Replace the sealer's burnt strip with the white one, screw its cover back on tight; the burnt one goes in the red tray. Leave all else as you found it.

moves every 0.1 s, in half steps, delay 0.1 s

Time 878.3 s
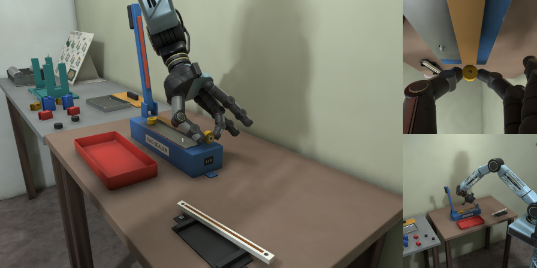C521 R504566421538574445583500556022t500476675i530599675m500522677r470599675e456437375

R506494491509500507500
R513486480520500515500
R523480467531500521500
R524482461537500524500
R521488457540500527500
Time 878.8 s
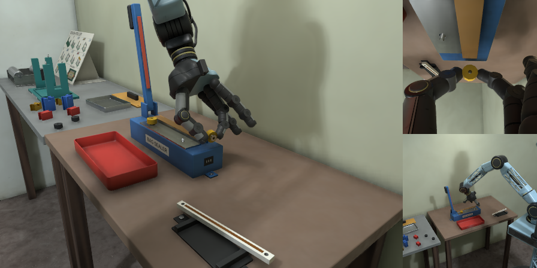C521 R506565418533581451582500557022t500476675i530599675m500522677r470599675e460430366

R518494452542498527500
R518500448542498527500e526442397
R516502448542498527500e515450407
R516502452540500527500e518460412
R516504452541500525500e531472410
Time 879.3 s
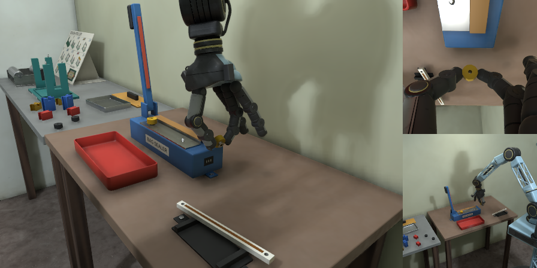C521 R510564408514598483582499558022t500476675i530599675m500522677r470599675e468414341

R517508456539500524500e542484414
R514512462535498522500e550498417
R511520467533498519500e559510420
R508532473533500519500e569526420
R510540477533500519500e582540418
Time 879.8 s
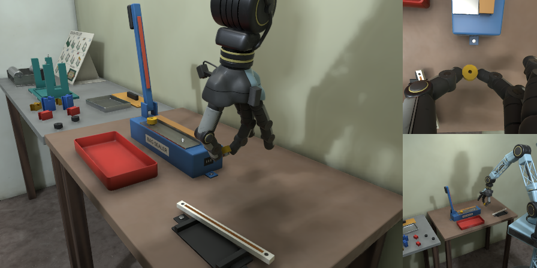C521 R513566398494599514581496558022t500476675i530599675m500521677r470599675e477411321

R508548485532500517500e590556417
R506554491528500515500e594568416
R501550496522500512500e583570426
R500540498517500509500e564560441
R500528500511500506500e540540464
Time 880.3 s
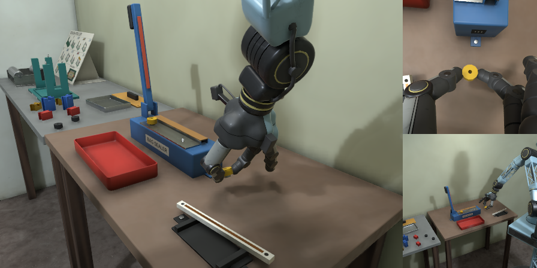C521 R515577394481591538582493557022t500476675i530599675m500521677r470599675e497424302

R500520500e523526483
R500514502
R498512500
hold
hold
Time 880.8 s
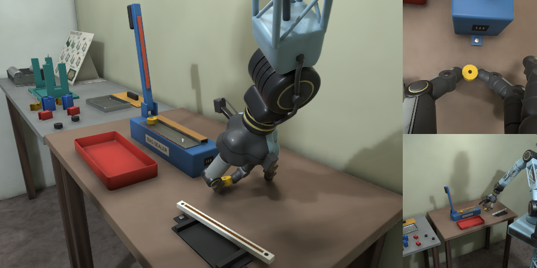C521 R515583394478587544582492557022t500476675i530599675m500521677r470599675e504431298

R500500500
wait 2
R500502500
R500504500
R500506500
R500508500
hold
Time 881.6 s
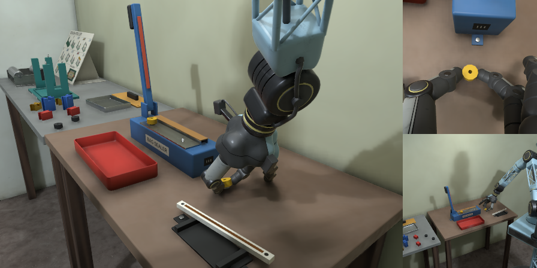C521 R515584394478587544582492557022t500477675i530599675m500522677r470599675e504431298

hold
Rt500505499m500491497
Rt500499500m500499500
Rm500501500
hold
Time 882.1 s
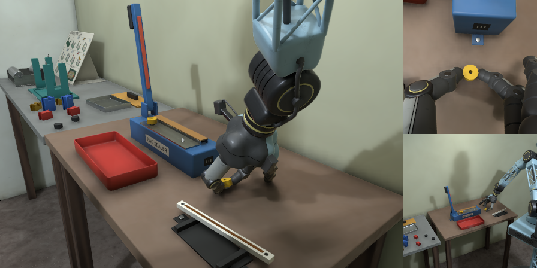C521 R515584394477587543582493557023t500477675i530599675m500523678r470599675e504431298

Rt500498500m500500499
hold
Rt500493501i500502499m500504500r500502499
Rt500491502i500513492m500505500r500513492
Rt500489502i500519488m500505500r500518488
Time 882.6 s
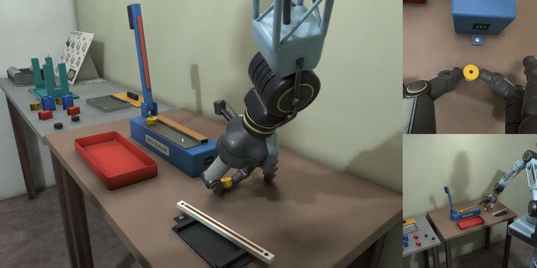C521 R515584394478587544582493557026t500476674i530599675m500525677r470599675e504431298

Rt500488503i500518487r500517488
Rt500487503i500512491m500501500r500512491
R498506500t500487503i500508493r500509493
Rt500487503i500505495r500506495
Rt500487503
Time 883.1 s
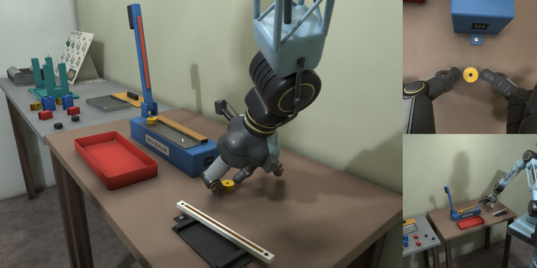C521 R515584394478587544582492557036t500471674i530622659m500530678r470621660e504431298

R496500499498500498500t500487503i500505496
R496490499496500497500i500505496r500501499
R494474501491502494500t500490503
R493458505481504493500t500500501i500503497r500502498e436438559
R491452507471508489500t500507499e419428578
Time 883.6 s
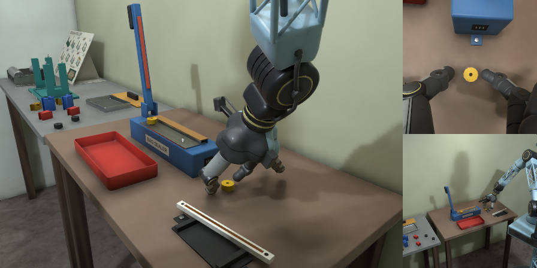C521 R515582394479589541582493556048t500459677i530623658m500530678r470623659e501428301

R491456509467510489500t500509498e414436586
R491462507467512489500e414448584
R491462509466512486500t500504499r500503497e414458582
R488460510464514484500e419466576
R490462511466512484500e431474568
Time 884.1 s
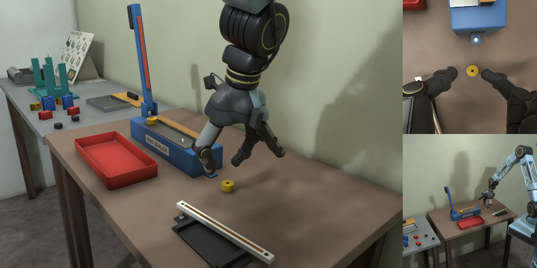C521 R513571395490598519587499550041t500466676i530625657m500530678r470623659e481413320

R493472507474510488500t500501500
R497482504481506491500
hold
hold
hold
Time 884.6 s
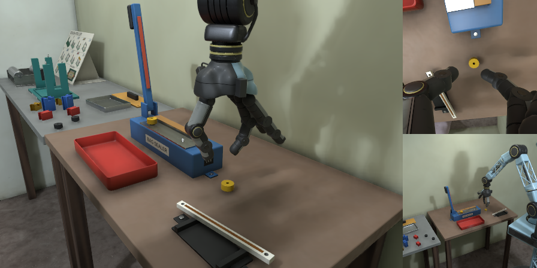C521 R512565397500600500590500543040t500467676i530625657m500530678r470622659e469409331

R490498511500508500500t500503500m500498501r500502498
R480496523500518500500i500499501m500498500
R464492547500534500500t500506498i500496504m500492498r500499500
R451492565500548500500t500501500i500501500m500498500r500503497
R436488583500562500500t500504499i500499501m500494499r500503497
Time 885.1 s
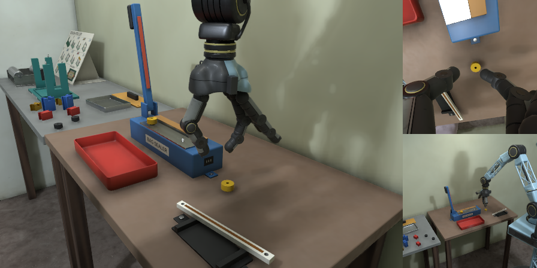C521 R508564401500600500595500532034t500470676i530624658m500528678r470621661e466409335

R429488592500570500500t500499501i500501498m500502501
R424486599500574500500r500505496
R423486601500576500500i500503497e439512565
R423486601500576500500t500499500
R424488599500576500500r500504496
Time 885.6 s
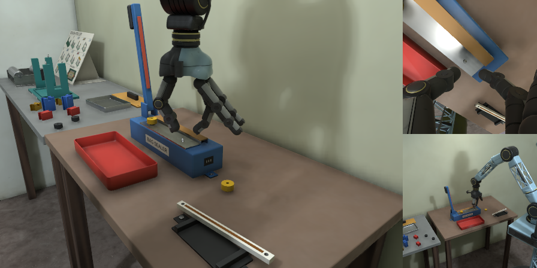C521 R490561424500600500596500472032t500471676i530620661m500526678r470621660e451411351

R423486601500576500500
R424488599500576500500i500505496
R436494587500566500500r500504496
R449502569500552500500i500503497
R471510540500530500500
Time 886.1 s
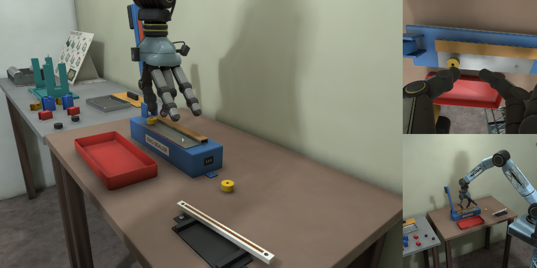C521 R471558449500600500559500419033t500471676i530624657m500527678r470622660e434416366

R490514515502512500500i500499500
R500512500r500503497
hold
Ri500501500r500504496
Ri500500501
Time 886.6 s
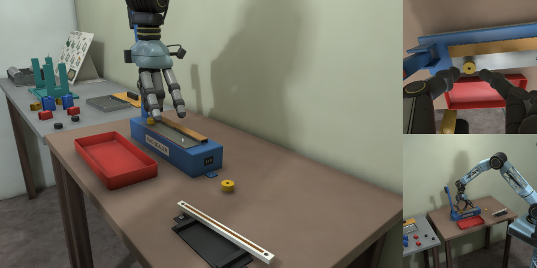C521 R468560454500600500548500412033t500471676i530624657m500527678r470621660e431419371

Ri500500501r500503497
hold
hold
R498510500i500501499r500503497
R496522499
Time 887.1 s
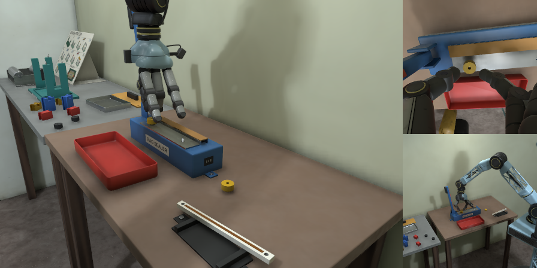C521 R468560454500600500548500412033t500471676i530624658m500527678r470620661e431419370

R496530499r500503497
R498528502r500503497
R500522500r500503497
R500518500r500503497
Rr500503497
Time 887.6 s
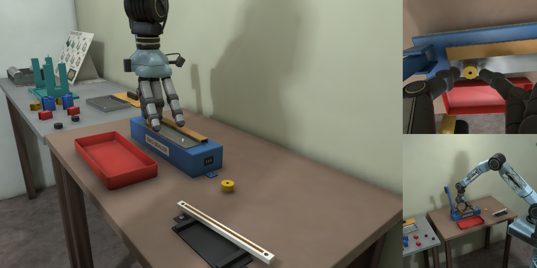C521 R467566454500600500548500412033t500471676i530624658m500527678r470618663e431422373

hold
hold
R500504500
R500506500r500506495
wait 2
Rr500505496
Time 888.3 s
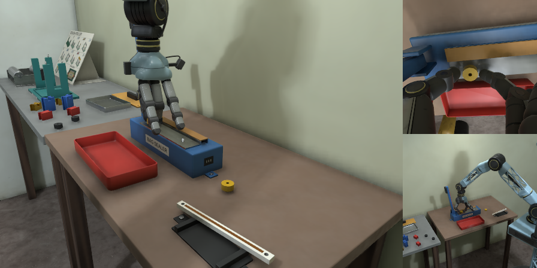C521 R467567454500600500548500412033t500471676i530624658m500527678r470617664e432423373

Rm500501501r500505496
Rr500505496
Rt500499501r500504496
hold
R500502500t500503500m500497500
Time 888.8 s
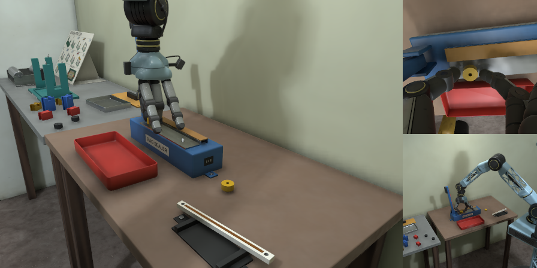C521 R467567454500600500548500412033t500471676i530624658m500527678r470623659e431423374

R500498500t500505500m500496500
R500494500m500495500
Rt500505500m500495500
Rt500505500i500501499m500495500
Rt500504499m500493498r500500501
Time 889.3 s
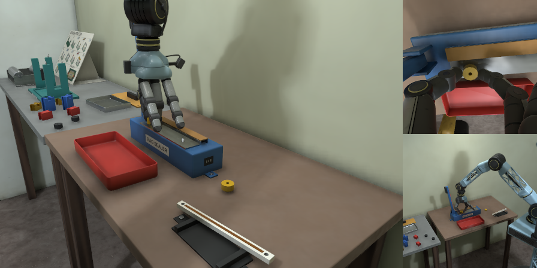C521 R467567454500600500548500412025t500475676i530624658m500524678r470624657e431422373

R500498500500486500500t500514495i500498502m500478491r500495505e511498494
R500498498500460500500t500523490i500494505m500465483r500493506
R502498498500440500500t500525488i500491507m500461480r500491508
R500498500500432498500t500526488i500491507m500461480r500492507
R500496500502444500500t500514495i500499501m500479492r500498501
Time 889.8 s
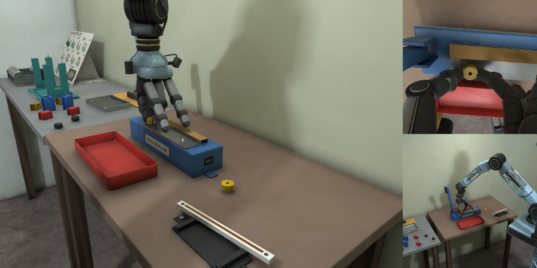C521 R467567454500600500567500426021t500477676i530618663m500521678r470618663e435422372

R500496500502470500500t500499500i500506495m500500501r500504496
R500496500m500501500r500506495
R500496500t500499500r500506495
R500494500t500499500m500500499r500506495
R502490500m500500499r500505496
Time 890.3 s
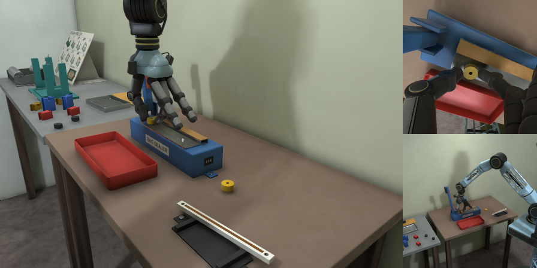C521 R467566454500600500584500445025t500476676i530617664m500524679r470616665e437422370

R500490500t500496500i500504497m500503499
Rm500504500
Ri500505496m500503500r500504497
R500500500t500498500i500505496r500504497
Ri500505496r500504497
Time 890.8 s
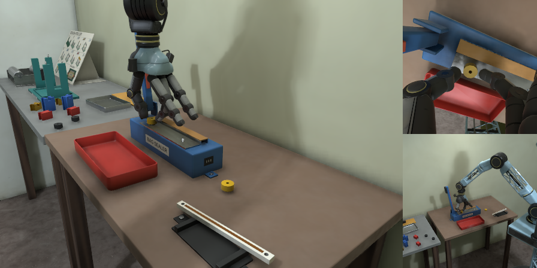C521 R467565454500600500583500445032t500472676i530619662m500527678r470620661e437421370

Rt500502500i500504496m500499500r500503497
Rt500505500m500496500
R500502498
Rt500505500m500496500
R500504498500496500500t500504500m500496500
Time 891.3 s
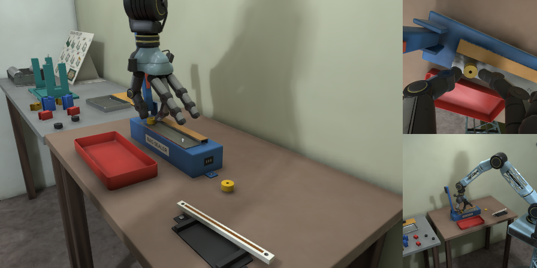C521 R467565454500600500583500445027t500475676i530624657m500525678r470624657e437421370

R500502500500472500500t500501500m500499500
R500500500500444500500t500506498i500497503m500491497r500497503
R500500498500428500500t500510496i500493506m500484494r500493506e536502488
R500500500500430500500i500495504m500485495r500495504
R500498500500454500500t500502499i500501499m500496499r500500499
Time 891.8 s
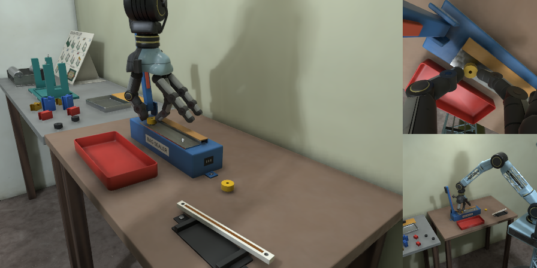C521 R467565454500600500597500474021t500478675i530622659m500522677r470622659e441421368

R500496502500488500500t500497501i500505496m500502501r500505495
R498496502500538500500i500505496m500503501
R500500500500580500500t500496501
R498500500500602500500m500503500
R500500500500606500500t500496500m500504500r500501500
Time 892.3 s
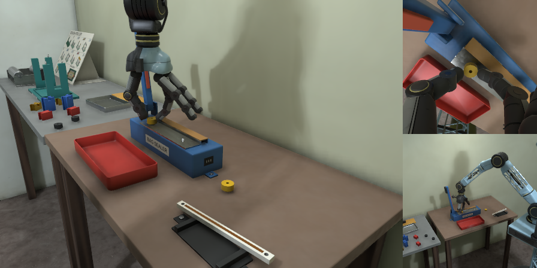C521 R467565454500600500595500468024t500477676i530625657m500524678r470624657e440421369

R500500500500604500500t500495500e459502516
R500500500498604500500m500502500
R500500500498604500500
R500500502500604500500t500501500m500499500
R500502500500602500500t500505500m500496500
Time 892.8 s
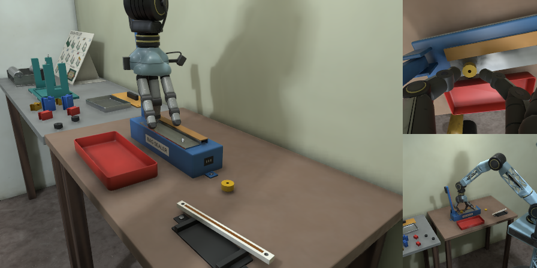C521 R467565454500600500531500405033t500471676i530625657m500528678r470625657e429422373

R502502500500604500500m500494500
R500502500498582500500t500505500
R500504500498542500500t500501500m500499500
R502504498500490500500t500503499i500498501m500495498r500499501
R503504496500438500500t500503499i500496503m500494498r500497503
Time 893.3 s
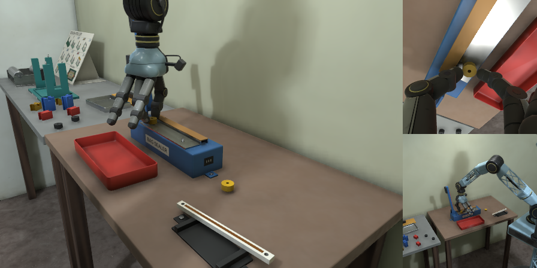C521 R467565454500600500459500409023t500476676i530625657m500522678r470625657e420424377

R501502496500406500500t500505499i500494505m500492498r500496504
R500502498500394500500i500495505m500494499r500496504
R500502498500394500500i500495504
R500502500500394500500i500495504m500495498r500498502
R500502500502394500500i500498501
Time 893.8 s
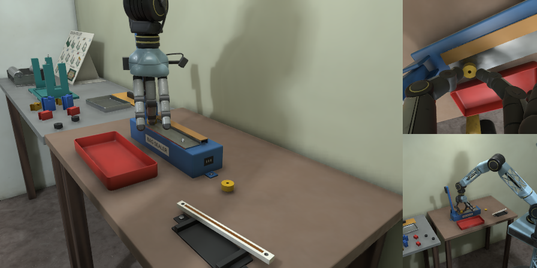C521 R467565454500600500529500404021t500477676i530618663m500521678r470620662e428422374

R500502498502394500500i500497502m500494498
R500500498500394500500
R500500500500394500500
R500500500500400500500t500503499m500495499e550502482
R500498500502436500500t500501500i500501500m500498500
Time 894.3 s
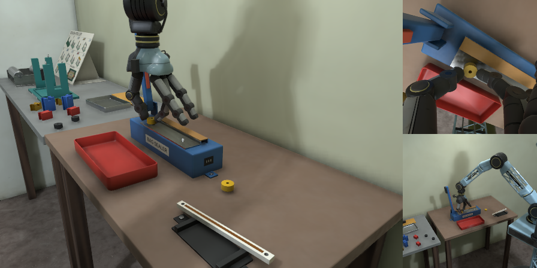C521 R467565454500600500594500466021t500478676i530614666m500522678r470617663e438421370

R500498500500480500500t500499500i500501499m500500499r500501500
R500498500500536500500t500499500m500500499
R500498500500580502500t500498500i500502498m500501500
R500500500500602502500t500498500i500502498m500501500r500499501
R500500500500604500500t500496500i500505496m500503500r500501500
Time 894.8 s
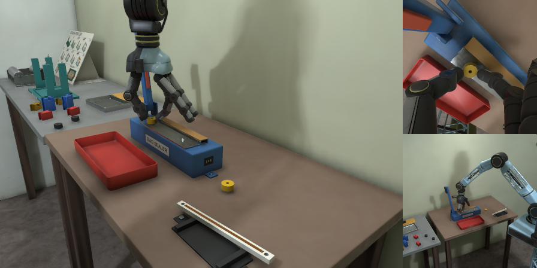C521 R467565454500600500595500468023t500477676i530611668m500523678r470617663e439421369

R498500502500604500500t500495500i500505496m500503500
R498500502500604500500i500507494m500503500r500502498
R500500500498604500500r500504497
R502502500498604500500t500501500i500513489r500508493e459508518
R500500500498604500500t500504500m500496500r500508493
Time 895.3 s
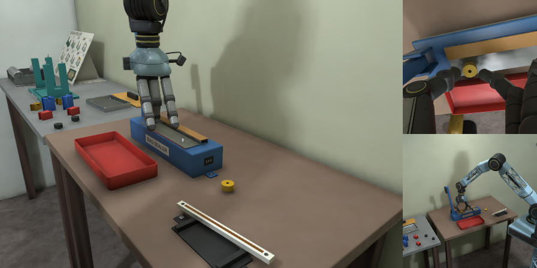C521 R467565454499600500531500405032t500472676i530611668m500526678r470617664e428422373

R500502498498604500500t500505500i500512490
R500502500500582500500t500505500m500496500
R500504500500542498500t500501500m500496500
R502504498500490498500t500502499i500503497m500496499r500502498e495502503
R503504496498438500500t500503499i500500499m500494498r500499500
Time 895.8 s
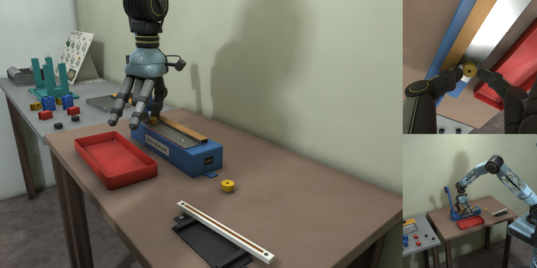C521 R466565454500600501459501409023t500476676i530622660m500522678r470622659e419424377

R502502498500406500500t500505499i500499501m500494498r500498501
R502500498500396500500i500499501r500499501
R502500498500394500500t500505499m500494498r500501499
R500502500500394500500
R500500500502394500500i500499501r500501499
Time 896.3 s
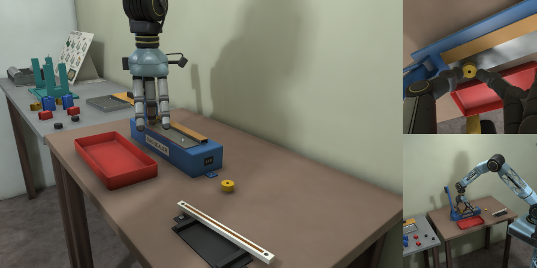C521 R467565454500600500520500402021t500476676i530619662m500521677r470617664e426422374

R500500500502394500500r500498502
R500502500500394500500
R500502500500396500500
R500500500500402500500t500503499m500495499r500499500e550500482
R500498500500436500500t500501500m500498500r500501499
